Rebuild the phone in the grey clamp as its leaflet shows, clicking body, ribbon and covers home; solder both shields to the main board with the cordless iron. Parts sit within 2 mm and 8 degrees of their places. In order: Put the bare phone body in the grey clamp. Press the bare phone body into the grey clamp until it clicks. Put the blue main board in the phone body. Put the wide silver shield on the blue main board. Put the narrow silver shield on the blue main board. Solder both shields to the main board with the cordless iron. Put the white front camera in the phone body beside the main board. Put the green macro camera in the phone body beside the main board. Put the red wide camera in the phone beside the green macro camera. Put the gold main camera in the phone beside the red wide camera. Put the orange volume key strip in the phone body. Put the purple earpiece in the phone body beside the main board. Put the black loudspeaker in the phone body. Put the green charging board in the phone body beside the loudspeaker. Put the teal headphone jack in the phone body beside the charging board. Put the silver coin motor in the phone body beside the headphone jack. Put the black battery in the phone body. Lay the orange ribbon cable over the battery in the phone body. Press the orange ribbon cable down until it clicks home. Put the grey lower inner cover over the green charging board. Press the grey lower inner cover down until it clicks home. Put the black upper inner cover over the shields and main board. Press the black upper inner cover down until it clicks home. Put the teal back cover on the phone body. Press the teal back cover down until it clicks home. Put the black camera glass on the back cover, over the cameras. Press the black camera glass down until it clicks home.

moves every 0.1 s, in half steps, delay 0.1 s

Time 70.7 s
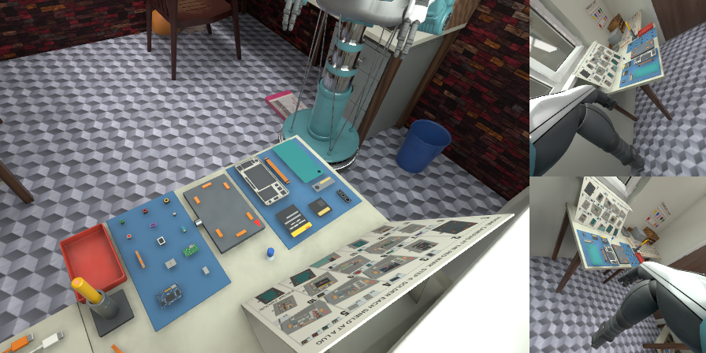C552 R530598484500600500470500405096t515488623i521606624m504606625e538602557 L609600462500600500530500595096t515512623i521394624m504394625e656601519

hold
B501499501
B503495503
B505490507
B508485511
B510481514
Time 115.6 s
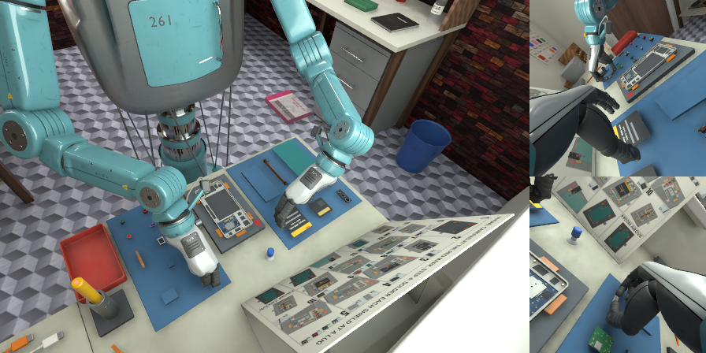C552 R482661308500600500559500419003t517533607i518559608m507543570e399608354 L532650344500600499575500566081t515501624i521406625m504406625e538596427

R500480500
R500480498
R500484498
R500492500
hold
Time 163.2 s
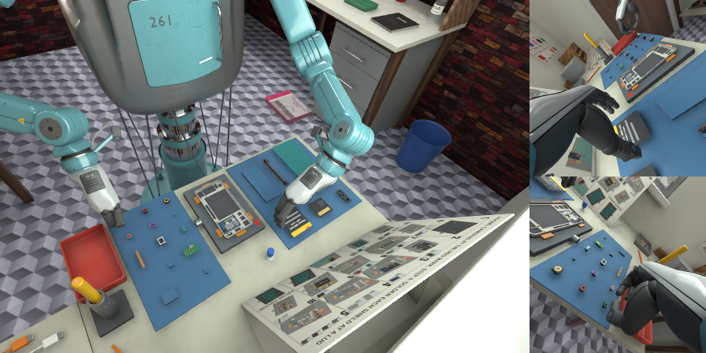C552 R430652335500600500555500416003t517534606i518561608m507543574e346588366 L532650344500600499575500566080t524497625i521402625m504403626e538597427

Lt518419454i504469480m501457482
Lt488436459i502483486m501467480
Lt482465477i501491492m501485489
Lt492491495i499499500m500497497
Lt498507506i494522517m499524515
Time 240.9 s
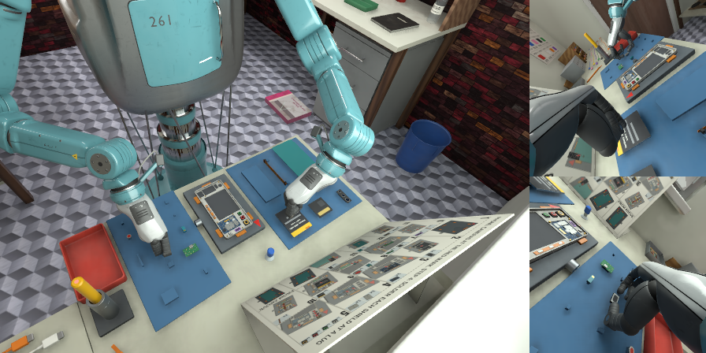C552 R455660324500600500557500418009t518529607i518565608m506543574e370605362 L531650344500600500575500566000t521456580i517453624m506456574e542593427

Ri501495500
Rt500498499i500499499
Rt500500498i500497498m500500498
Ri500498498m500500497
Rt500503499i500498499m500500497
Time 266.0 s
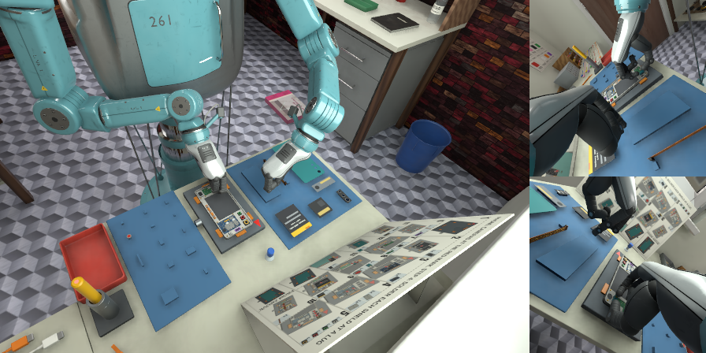C552 R482658364501600500551500414003t518533606i518559608m507544566e395618383 L519650361500600500575500566000t521456580i517453624m506456574e545599446

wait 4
Rt500501499i500498499
Rt501500500i500499500
Rt500499500i500501500
Rt500498501i500502500
Rt500498500
Rt500499500i500503500m500500503
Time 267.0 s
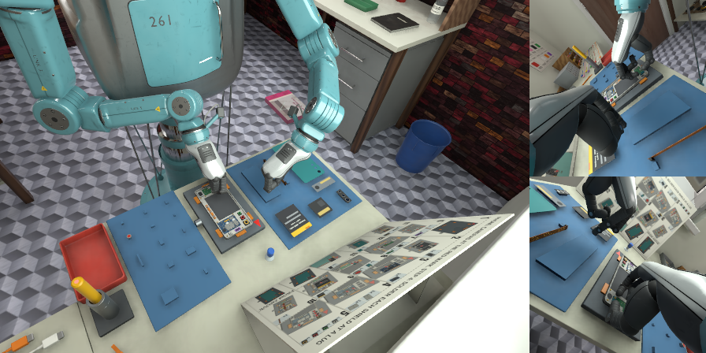C552 R482658364500600500551500414005t518532607i518560608m507544566e395618383 L519650361500600500575500566000t521456580i517453624m506456574e545599446

R499492498m500499505
R495480495m500500505
R479476483t500501500i500499500m500500505
R459484465500498500500
R440492449500496500500e438484460
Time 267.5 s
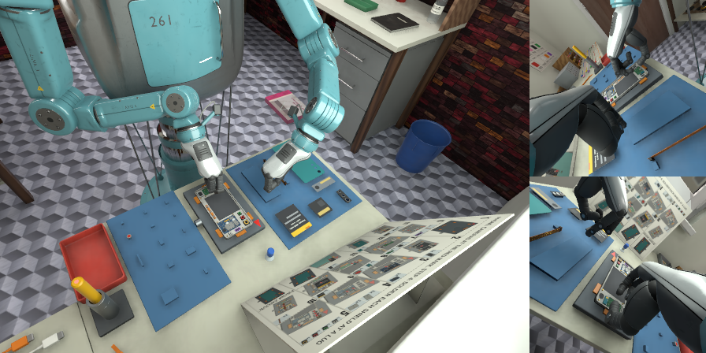C552 R479654361501600500551500414006t518532606i518562608m507544573e394618382 L519650361500600500575500566000t521456580i517453624m506456574e545599446

R430496440500494500500t500501500
R427496437500494500500
R425496437500496500500
R425496437500496502500
R425496437500496502500e424446455
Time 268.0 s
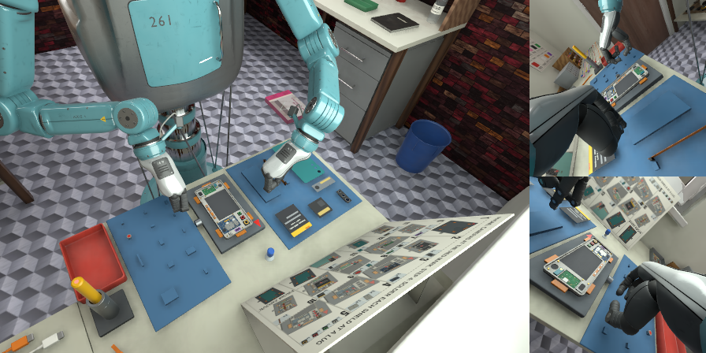C552 R459653345501600500555500417005t518533606i518561608m507544574e374611372 L519650361500600500575500566000t521456580i517453624m506456574e545599446

R429498437500496500500
R434500441500496500500
R440502450500496500500
R450502459
R462502468500498500500
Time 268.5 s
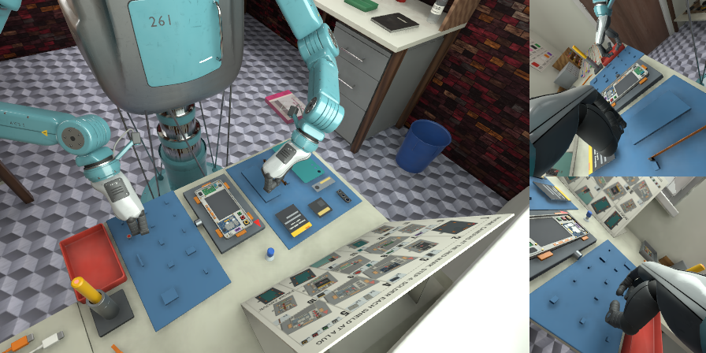C552 R442652330500600500559500419005t518533606i518561608m507544574e356596362 L519650361500600500575500566000t521456580i517453624m506456574e545599446

R475502477
R485502486
R493502494
hold
hold
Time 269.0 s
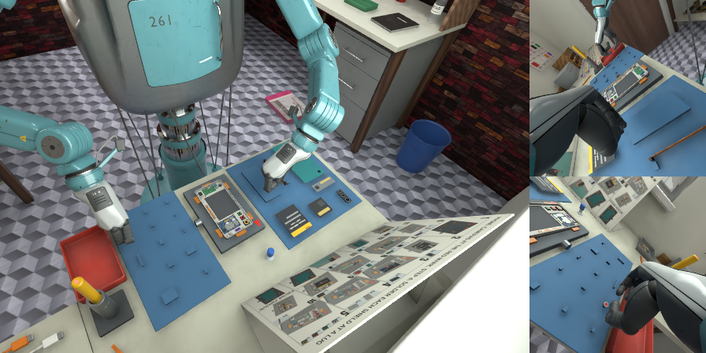C552 R437653326500600500559500419005t518533606i518561608m507544574e351590360 L519650361500600500575500566000t521456580i517453624m506456574e545599446

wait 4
R500512500
R500524500
R500530502
R500530500
R500524500
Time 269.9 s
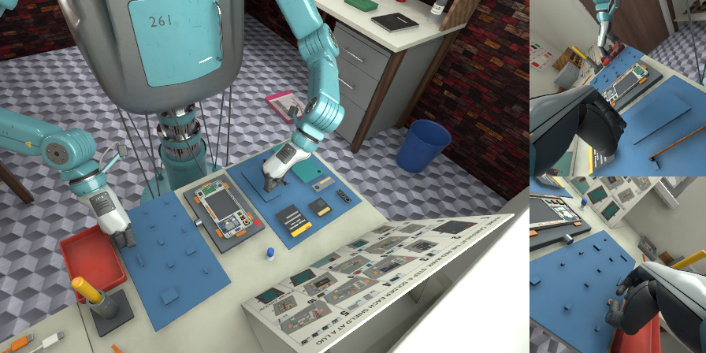C552 R437658326500600500559500419005t518533606i518561608m507544574e352592361 L519650361500600500575500566000t521456580i517453624m506456574e545599446

R500516500
hold
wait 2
Rt500502500i500497500
Rt500504500i501495500
hold
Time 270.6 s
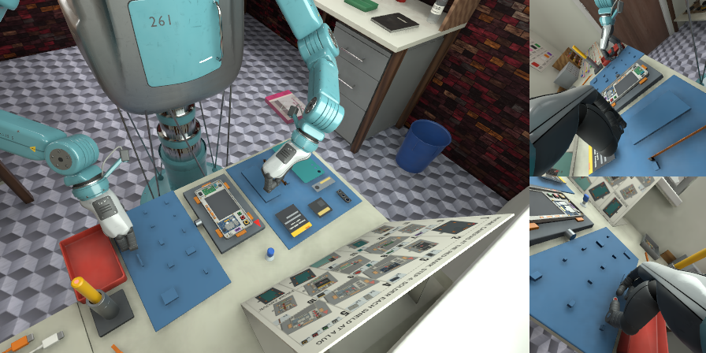C552 R437661326500600500559500419004t518533606i518561608m507544574e353593362 L519650361500600500575500566000t521456580i517453624m506456574e545599446

Rt500503500i501495500
Rt500502500i500495500
Rt500498499i500499499
Rt500500498i500498498m500500499
Rt500501498m500500497
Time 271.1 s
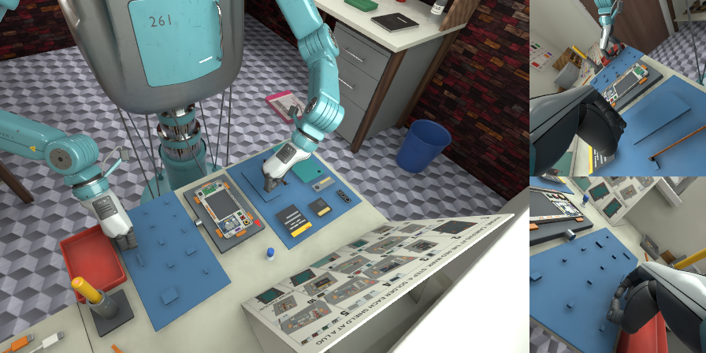C552 R437660326500600500559500419000t518535607i519555609m507544574e353593362 L519650361500600500575500566000t521456580i517453624m506456574e545599446

Rt500503499i500498499
Rt500502500m500500497
Ri500498500m500500497
R500496500t500502499
R500490500
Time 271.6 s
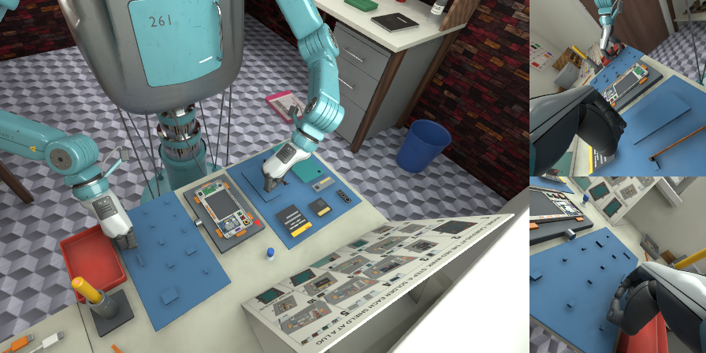C552 R437661326500600500559500419000t518535606i519555608m507544570e353593362 L519650361500600500575500566000t521456580i517453624m506456574e545599446

R500484500
R500482500
R500482500
R500484500
R500490500
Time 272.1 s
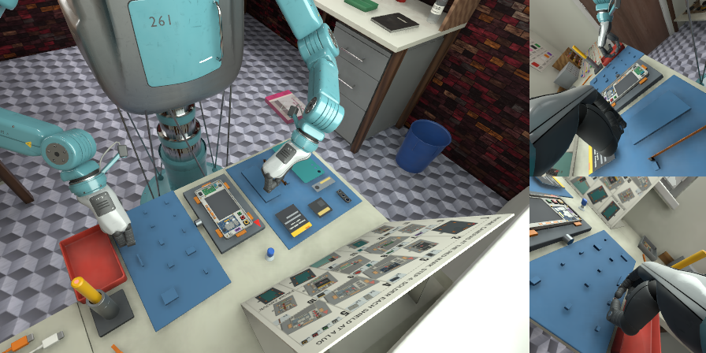C552 R437657326500600500559500419000t518535606i519555608m507544569e352592361 L519650361500600500575500566000t521456580i517453624m506456574e545599446

hold
R500500500
hold
R502498500
R507492506
R515484514
R533488526e522524503
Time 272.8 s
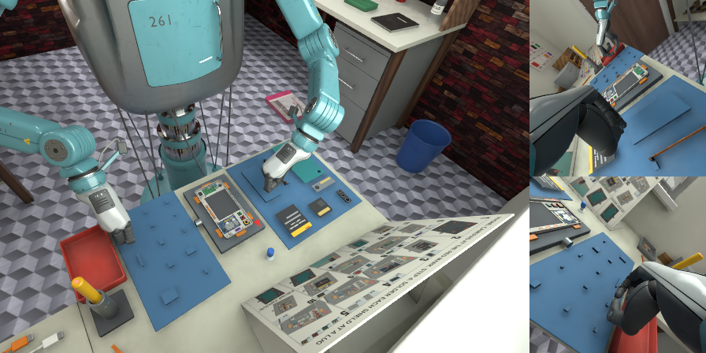C552 R437655326500600500559500419000t518535606i519555608m507544569e352591361 L519650361500600500575500566000t521456580i517453624m506456574e545599446

R550496539e538542511
R564500550e554556521 L500500500
R570500558500500502500e563558528
R572500561i501497498
R574500559
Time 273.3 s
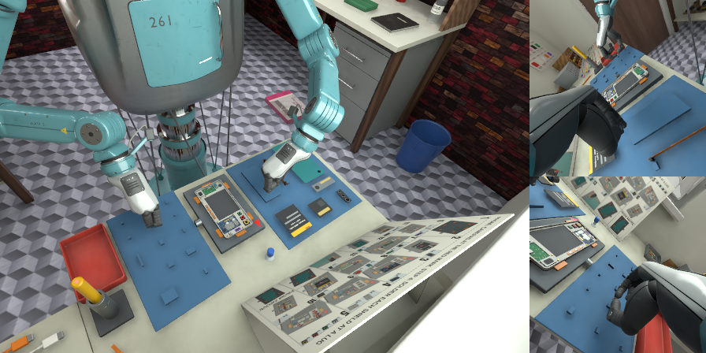C552 R451653337500600500559500419000t518535606i519555608m507544569e363603365 L519650361500600500575500566000t521456580i517453624m506456574e545600446

R574500559
R574500561
R572500561
R569500556e571526530
R562500550e564518524
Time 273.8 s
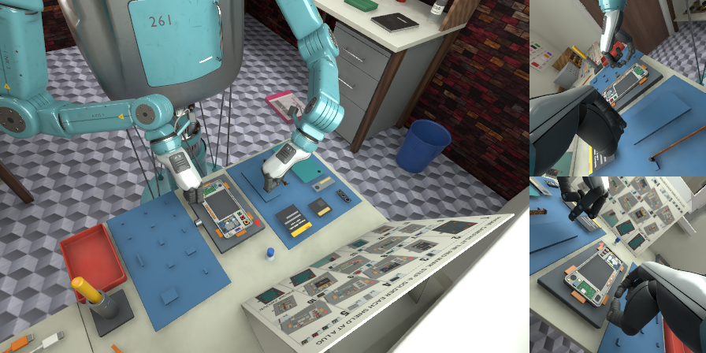C552 R471653353499600500559500419000t518535606i519555608m507544569e383614375 L519650361500600500575500566000t521456580i517453624m506456574e545599446

R553502544e554512523
R541508535e540508520
R529516524
R516518512
R505516505
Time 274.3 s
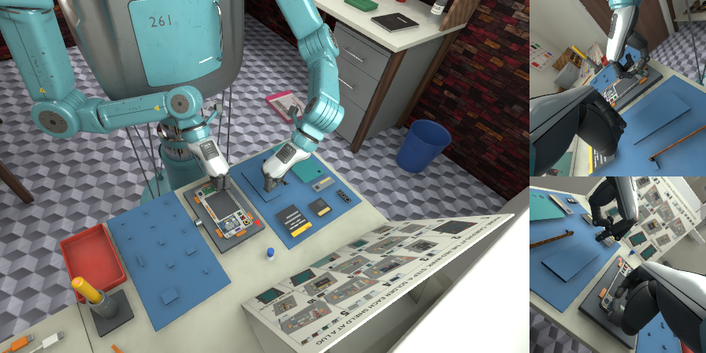C552 R484655364499600500559500419000t518535606i519555608m507544569e397618380 L519650361500600500575500566000t521456580i517453624m506456574e545600446

R500510502
R500504500
hold
hold
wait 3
R498502500
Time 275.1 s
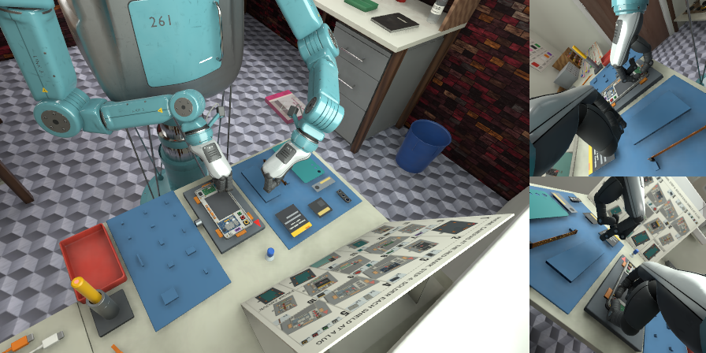C552 R484657364499600500559500419000t518535606i519555608m507544569e397618381 L519650361500600500575500566000t521456580i517453624m506456574e545600446

R498504500
hold
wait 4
Rt500501500i500499500
Rt501500500i500499500
Rt500499500i500501500
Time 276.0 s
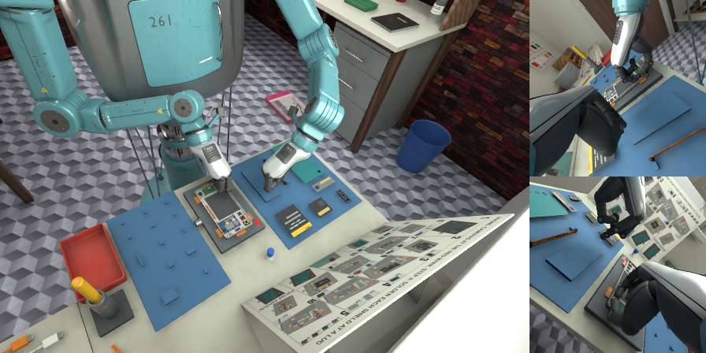C552 R484658364499600500559500419000t518535606i519555608m507544569e397618381 L519650361500600500575500566000t521456580i517453624m506456574e545600446

Rt500498500i500502500
Rt500497500i500503500
Rt500499500i500505500m500500502
Rt500501500i499504500m500500504
Rm500500504
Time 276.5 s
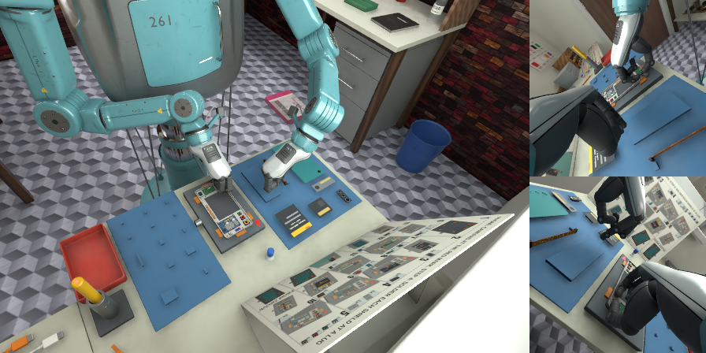C552 R484658364499600500559500419003t518532606i519557608m507544569e397618381 L519650361500600500575500566000t521456580i517453624m506456574e545600446

R500492498m500500503
R499476496m500500502
R495468486500494500500
R493472471500482500500
R490482458500472500500
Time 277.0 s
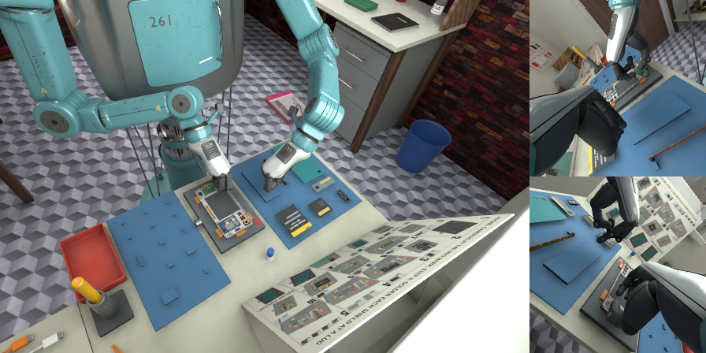C552 R484654363499600500560500420003t518534606i518560608m507544574e396617380 L519650361500600500575500566000t521456580i517453624m506456574e545600446

R488492456500466500500
R488496456500464500500t499494502i499505500
R490496458500462500500t499489501i499511500
R490496456502462499500t498487500i498513499
R488498456502464500500t499491499
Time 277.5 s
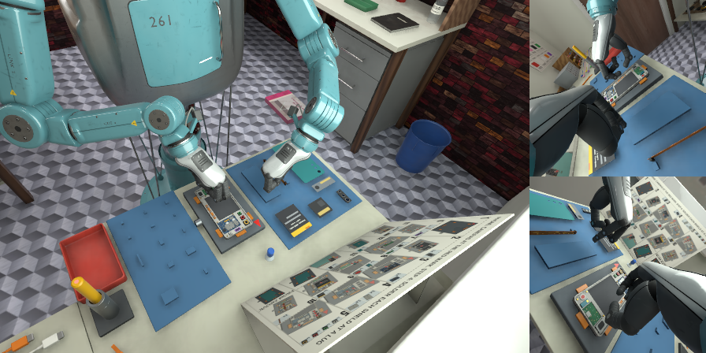C552 R481651352499600499582500442010t517529608i518565608m507544574e388612365 L519650361500600500575500566000t521456580i517453624m506456574e545600446

R488498456500464500500t499495499e474460436
R488498456500464498500i500502500
R488498456500464498500
R488498458502462500500t500499500
R488498458502462500500
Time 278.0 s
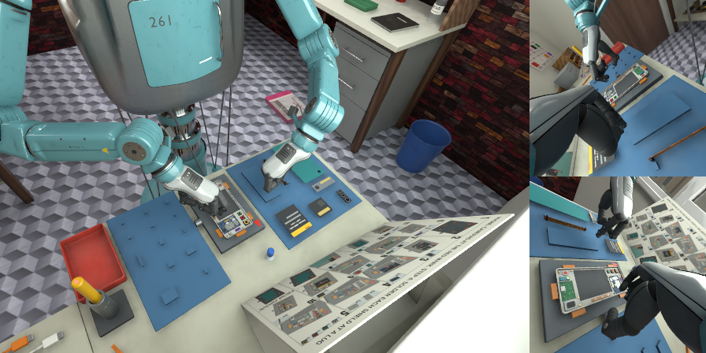C552 R478650340500600499596500473024t516520606i516574607m507544574e382602349 L519650361500600500575500566000t521456580i517453624m506456574e545600446

R488498456500464500500
R490498456500464500500
R490496456500464500500
R488496456502464500500
R488498456502462500500
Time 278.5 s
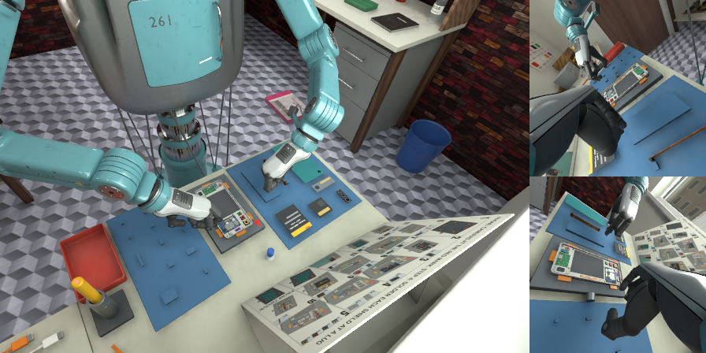C552 R475650328500600499600500507025t516519606i517574607m507544574e381591337 L519650361500600500575500566000t521456580i517453624m506456574e545600446

R490498458500462500500
R490498458500464500500
R490498458500464500500
R490496456500466500500
R491496461500472500500
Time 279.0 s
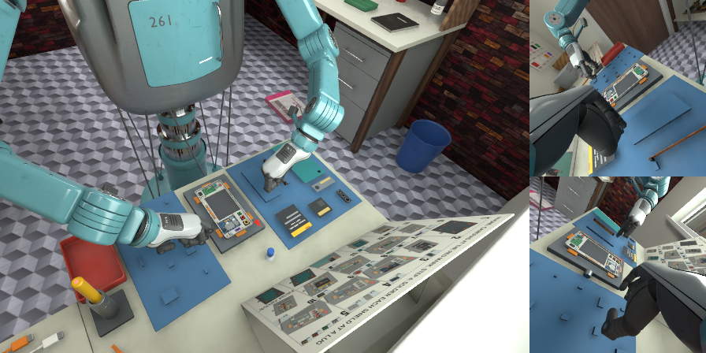C552 R472649317500600500592500540025t516519606i517574607m507544574e387587332 L519650361500600500575500566000t521456580i517453624m506456574e545600446

R492498467500484500500
R495500480
R496500491
R499500498
hold
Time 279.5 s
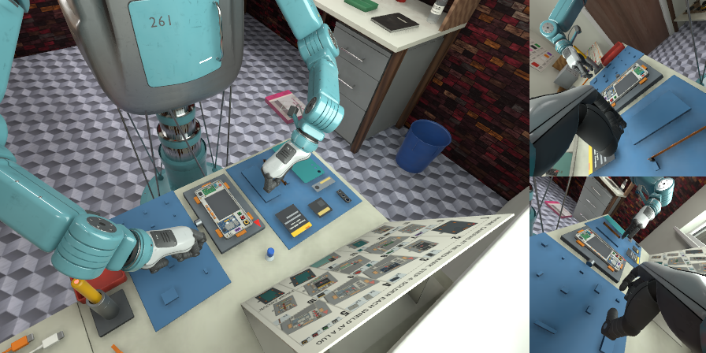C552 R470648310500600500585500552025t516519606i517574607m507544574e392586330 L519650361500600500575500566000t521456580i517453624m506456574e545600446

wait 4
Lt500499502i500496501m500500501
Lt499501515i499482504m500499511
Lt497517537i499464504m499486535
Lt494545541i500452501m498463547
Lt496552528i504457497m498443538
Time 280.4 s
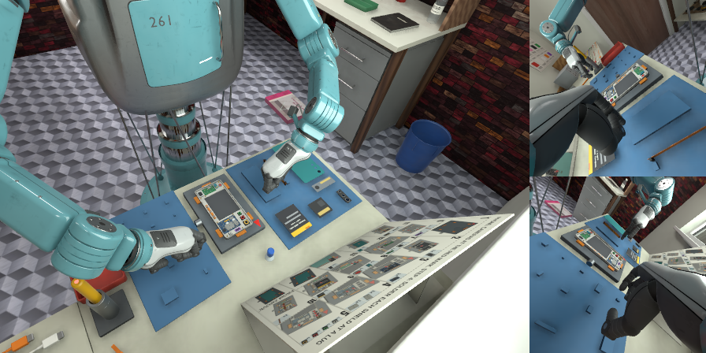C552 R470648310500600500586500552025t516519606i517574607m507544574e392586330 L519650361500600500575500566000t520457596i517439628m506456588e545600446

Li503475497m499449518
Lt500520498i504485496m500471503
Lt500508498m500488499
hold
L503500497500492500500t499493501i500507501m500504500
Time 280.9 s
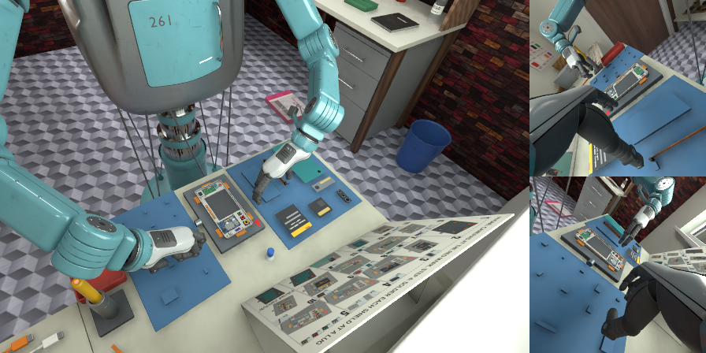C552 R470648310500600500586500552025t516519606i517574607m507544574e392586330 L519650361500600500575500566096t516510623i521396625m504396626e545600446

L507500489500476500500i500508501m500505500
L510500486500466500500m500505500
L510500484500462500500t500498500m500505500
L510500484500462500500t500496501i500503501m500501500
L512500484500462500500t500501500i500500501m500503500
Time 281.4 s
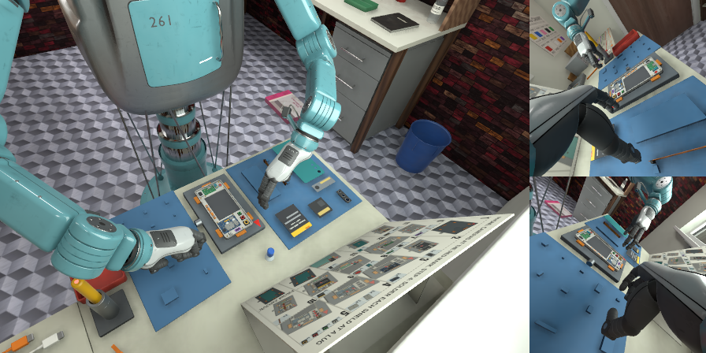C552 R470648310500600500586500552025t516519606i517574607m507544574e392586330 L521650359500600500559500581087t515503625i521403625m504400625e544601447

L512500486498462500500t500501500i500499500
L512502486498460500500
L510502484500462500500
L510500484500462500500
L512500484500462500500
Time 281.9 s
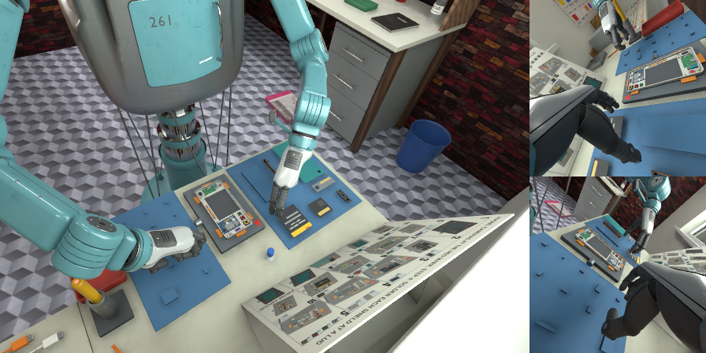C552 R470648310500600500586500552025t516519606i517574607m507544574e392586330 L524650354500600500526500596086t515504625i521403625m504403625e540605448

L510500486500462500500
L512500486500462498500
L510502486500462498500
L512502484500462500500
L512500484500462500500
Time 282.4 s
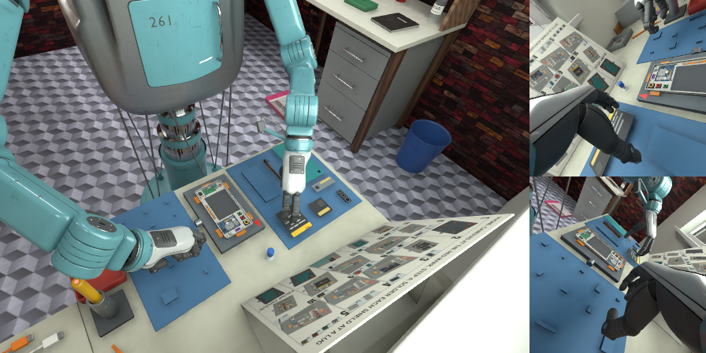C552 R470648310500600500586500552025t516519606i517574607m507544574e392586330 L527650351500600500491500600086t515504625i521402625m504403625e532608446

L510500486500462498500
L510500486500462498500e489498479
L510500484500462500500e508488475
L512500484500462500500e500490473
L510500484498468500500e486496474
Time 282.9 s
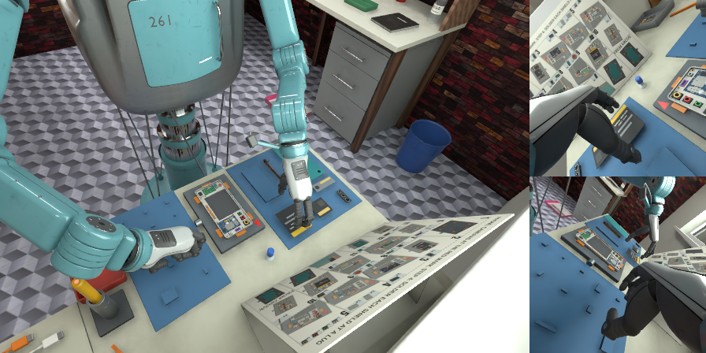C552 R470648310500600500586500552025t516519606i517574607m507544574e392586330 L530650346500600500456499590086t515504625i521402625m504403625e528609441

L511500482499478498500
L512500486500488498500
hold
hold
hold
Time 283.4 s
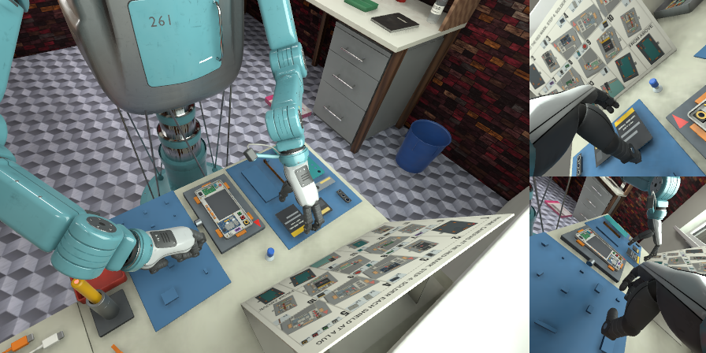C552 R470649310500600500586500552025t516519606i517574607m507544574e392586330 L532650343500600500441500581086t515504625i521402625m504403625e525608436

hold
hold
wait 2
L500512500
L502524499
L502528499500500502500
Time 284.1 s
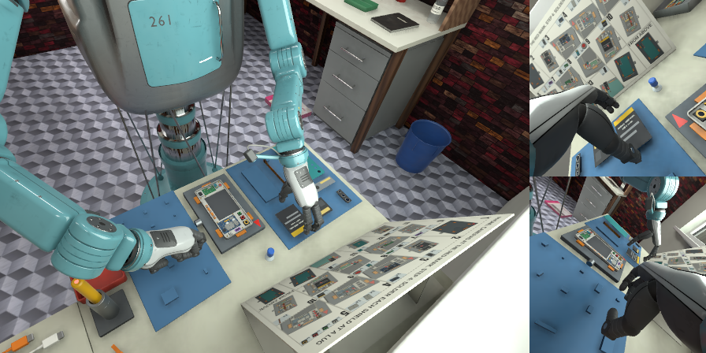C552 R470648310500600500586500552025t516519606i517574607m507544574e392586330 L532652343500600500441500581086t515504625i521402625m504403625e525608436

L500526498
L500522500
L500514500
L500506500
hold
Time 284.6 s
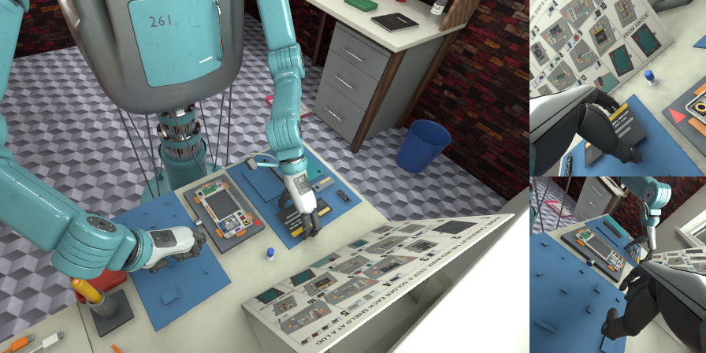C552 R470648310500600500586500552025t516519606i517574607m507544574e392586330 L533657343499600500441500581086t515504625i521402625m504403625e524608436

hold
L500500500t500498500i500503500m500503500
Lt500496500i500505500m500505500
Li500505500m500505500
Lt500497500i500505500m500505500
Lt500497500i500505500m500505500
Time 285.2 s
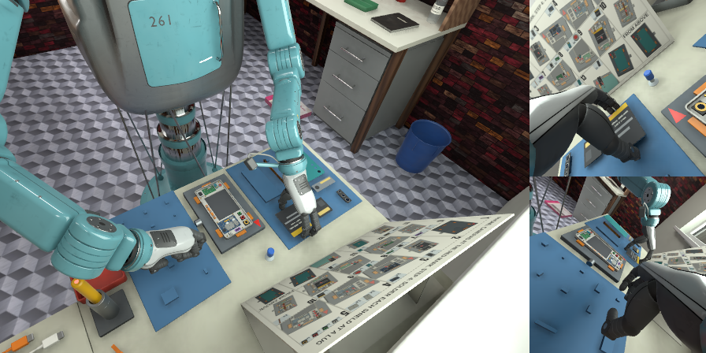C552 R470648310500600500586500552025t516519606i517574607m507544574e392586330 L532658343500600500441500581078t515500625i521407625m504408625e524609436

Lt500497500i500505500m500505500
Lt500501500i500505500m500505500
Lt500497500i500502500m500501500
Lt500490501i500504501m500501500
Lt500484501i500506501m500502500
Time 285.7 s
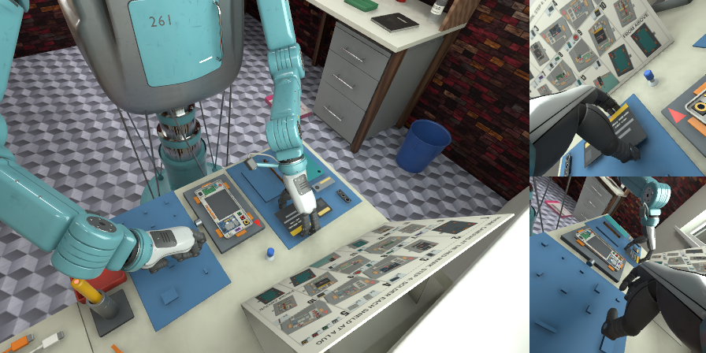C552 R470648310500600500586500552025t516519606i517574607m507544574e392586330 L532658343500600500441500581074t515500624i521412625m504412625e524609436

Li500507500
Li500509499m500505499
Lt501488500i500509500
hold
hold
L500496500
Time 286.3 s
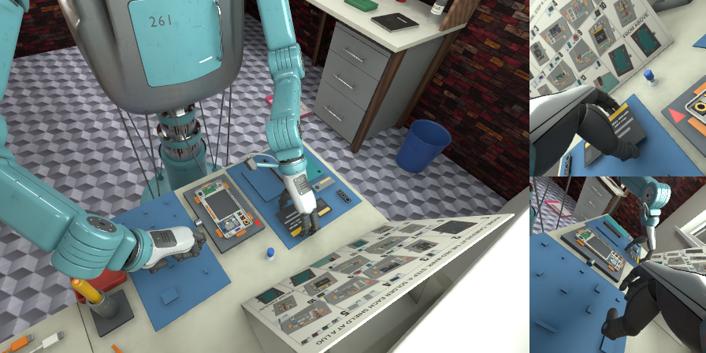C552 R470648310500600500586500552025t516519606i517574607m507544574e392586330 L532658343500600500441500581072t515498625i521412626m504411625e524609436

L500490500
L500484500
L500480500
L500480500
L500484500
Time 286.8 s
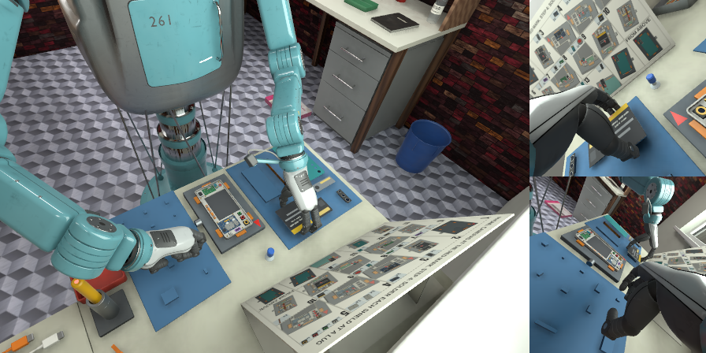C552 R470648310500600500586500552025t516519606i517574607m507544574e392586330 L532654343500600500441500581072t515498625i521412626m504411625e524608436

L500490500
hold
hold
hold
L492488500
L479478503
